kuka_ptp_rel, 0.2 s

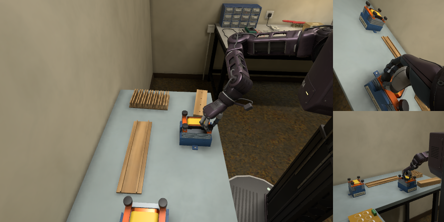R joints 77 19 -102 120 35 -69 73, 395 91 116, 0 0 -100, 77 63 0, 20, tips 8 23 103, 22 57 105, 3 56 105, -9 36 47, -18 36 43. Torso joints 750. Base. Camera 382 652 662, 25 -71 -66, -94 -34 1

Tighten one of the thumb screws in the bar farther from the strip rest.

PTP_REL {A1 5.29, A2 1.96, A3 -4.19, A4 -3.76, A5 11.31, A6 17.46, A7 -21.99}
GRIP(34.2)
SET_thumb({thumb_x 2.2, thumb_y -8.1, thumb_z 0.2})
SET_index({index_x -0.5, index_y 3.9, index_z 0.0})
SET_middle({middle_x 0.6, middle_y 5.0, middle_z 0.0})
SET_ring({ring_x 0.1, ring_y -2.1, ring_z 2.8})
SET_little({little_x -0.3, little_y -1.6, little_z 2.4})
